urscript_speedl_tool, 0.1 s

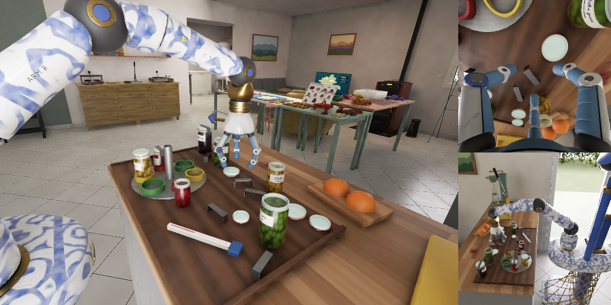R 31 280 620, -1 100 -1, 87 1 50, 69, tips 0 -43 146, 37 21 146, -37 21 147. Base. Camera 366, 1 38 93, 100 -3 0

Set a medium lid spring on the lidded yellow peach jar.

speedl(in_tool([-0.026, 0.049, 0.054, 0.00, 0.00, 0.00]), a=5)
rq_move(131)
set_thumb([0.000, 0.000, 0.000])
set_index([0.000, 0.000, 0.000])
set_middle([0.000, 0.000, 0.000])
set_base([0.000, 0.000, 0.00])
